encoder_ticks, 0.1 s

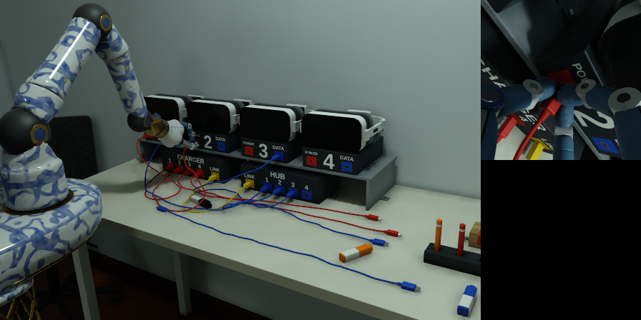R joints -6 44 2 117 13 -40 53, 673 52 129, 86 -1 -51, 25 -87 43, 8, tips 0 -14 145, 4 3 140, -12 11 146. Torso joints 573. Base. Camera -526 -1036 612, 76 56 -33, 58 -81 -6
1980,2546,2074,3377,2191,1591,2650,8,0,-14,145,4,3,140,-12,11,146,573,0,0,2048

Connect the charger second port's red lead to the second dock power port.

1981,2546,2075,3378,2190,1591,2651,9,0,-14,145,5,3,140,-12,10,146,573,0,0,2048
